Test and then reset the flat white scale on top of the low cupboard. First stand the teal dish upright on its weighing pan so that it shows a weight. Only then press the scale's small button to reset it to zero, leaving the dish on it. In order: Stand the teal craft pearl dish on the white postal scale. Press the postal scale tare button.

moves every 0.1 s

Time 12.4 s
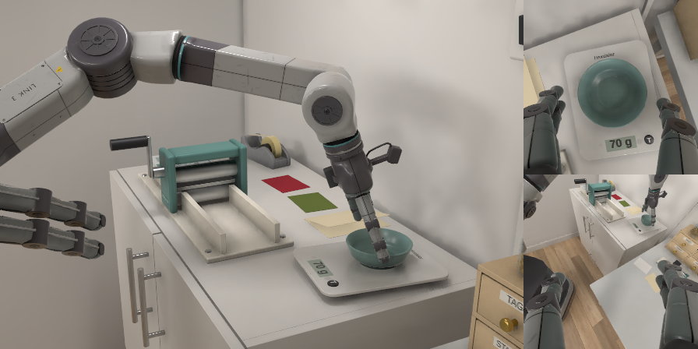C519 R451552363521562575598484486126t500425646i512574647m488574647e388586278 L546604484534594509506507400126t500575645i512426647m488426647e435535505

L466493499506500502500
L467501501506500503500
L471505501505500503500
L478509500504500502500
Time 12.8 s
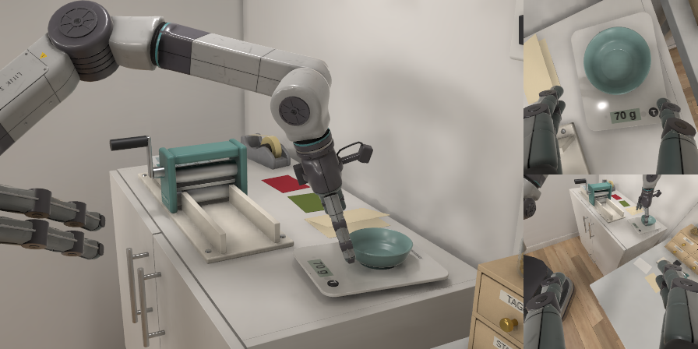C519 R451552363521562575598484486126t500425646i512574647m488574647e388586278 L533604484530594516505515401126t500575645i512426647m488426647e428529508

L485511500503500502500
L490511500
L495508500
L497504500
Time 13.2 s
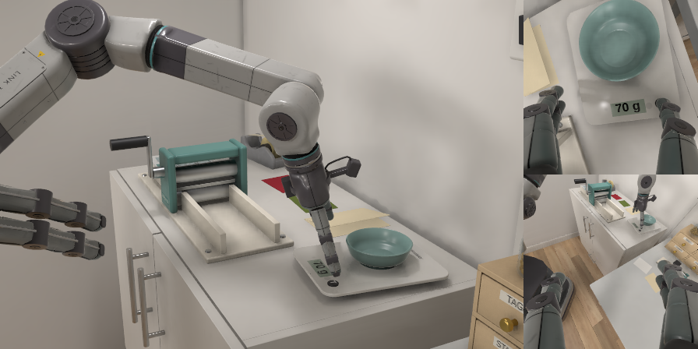C519 R451552363521562575598484486126t500425646i512574647m488574647e388586278 L529609484529594518505518402126t500575645i512426647m488426647e427529509

hold
hold
hold
L499499499
L499501499499500499500
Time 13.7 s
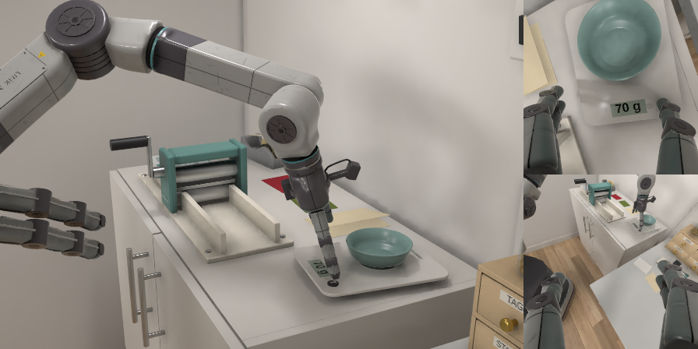C519 R451552363521562575598484486126t500425646i512574647m488574647e388586278 L529610484529594518505517402126t500575645i512426647m488426647e427529509

L499502499
L499502500
L499501500
L499500500
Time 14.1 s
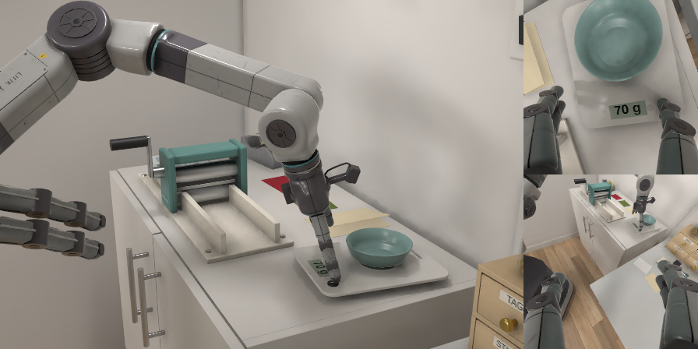C519 R451552363521562575598484486126t500425646i512574647m488574647e388586278 L529611484529594517505517401126t500575645i512426647m488426647e427530509

L498500500
L498501500
hold
L499501499
L499498500
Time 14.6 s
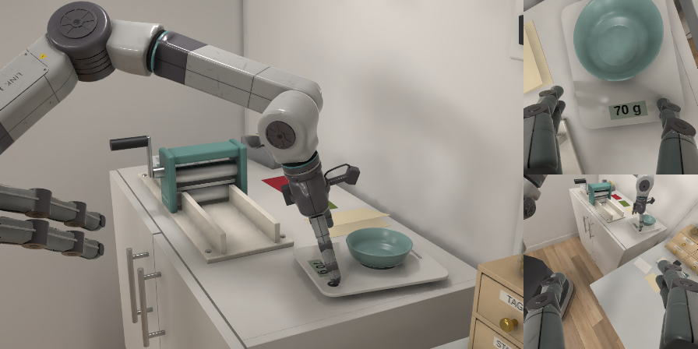C519 R451552363521562575598484486126t500425646i512574647m488574647e388586278 L529612484530594517505516401126t500575645i512426647m488426647e427530509

hold
hold
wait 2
Lt500499501
L498498499
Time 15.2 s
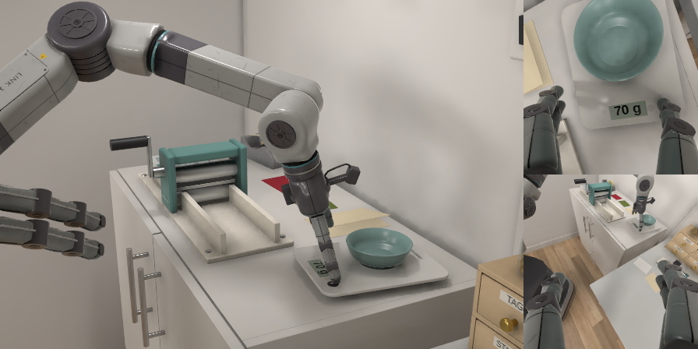C519 R451552363521562575598484486126t500425646i512574647m488574647e388586278 L529612484529594517505516401126t500576645i512426647m488426647e427530509

L498489499t500498501
L497477499
L495465498t500499500
L492458496t500501499
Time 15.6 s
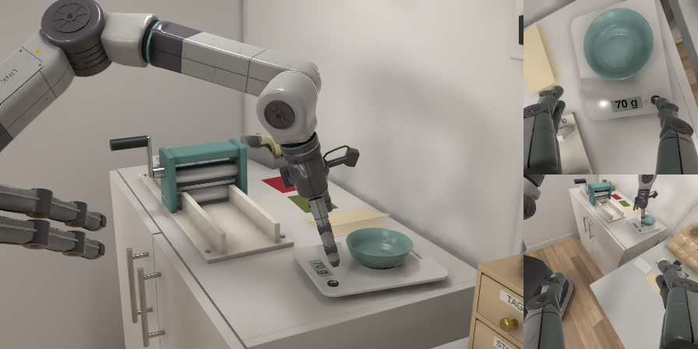C519 R451552363521562575598484486126t500425646i512574647m488574647e388586278 L528602483530594517505516401126t500574646i512426647m488426647e425528509

L489457494
L488458493
L488464493
L489468494
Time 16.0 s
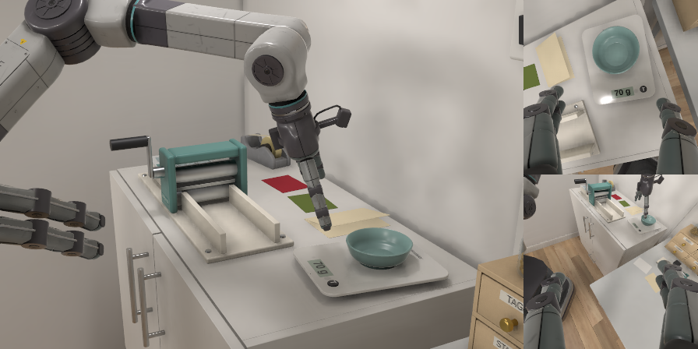C519 R451552363521562575598484486126t500425646i512574647m488574647e388586278 L524586481530594517505516401126t500575645i512426647m488426647e420523509

L491474496e499497497
L492478496e502502501
L495487498e505504501
L497493499e505502498
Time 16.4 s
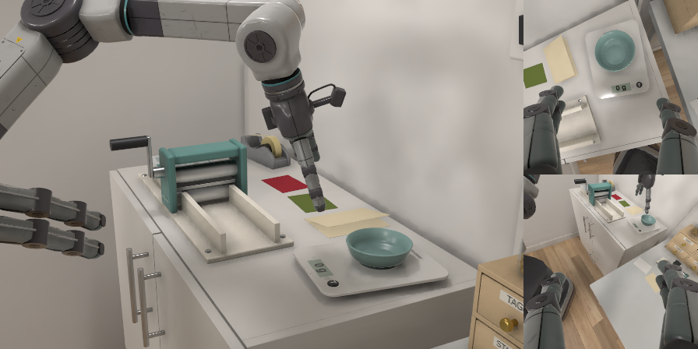C519 R451552363521562575598484486126t500425646i512574647m488574647e388586278 L522579479530594517505516401126t500575645i512426647m488426647e418522510

hold
hold
hold
hold
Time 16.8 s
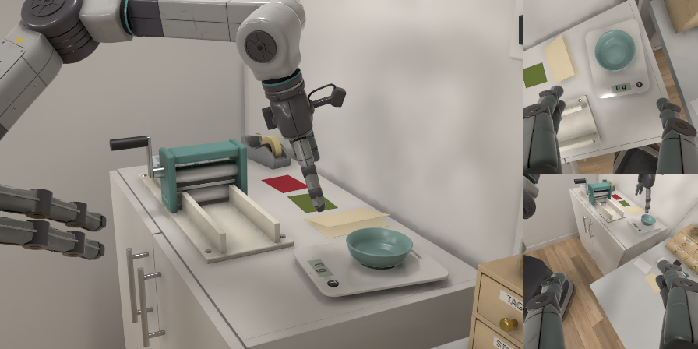C519 R451552363521562575598484486126t500425646i512574647m488574647e388586278 L522579479529594517505517401126t500575645i512426647m488426647e419522510

hold
hold
hold
hold
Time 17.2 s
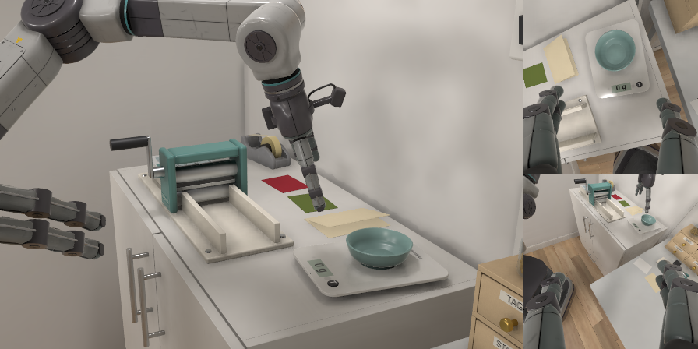C519 R451552363521562575598484486126t500425646i512574647m488574647e388586278 L522579479529594517505517401126t500575645i512426647m488426647e419522510

hold
hold
hold
hold
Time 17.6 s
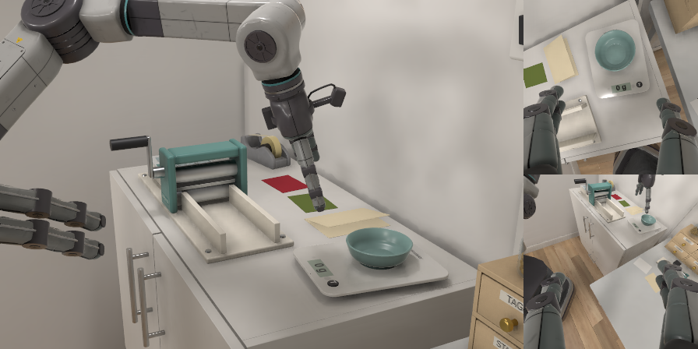C519 R451552363521562575598484486126t500425646i512574647m488574647e388586278 L522579479529594517505517401126t500575645i512426647m488426647e419522510

done
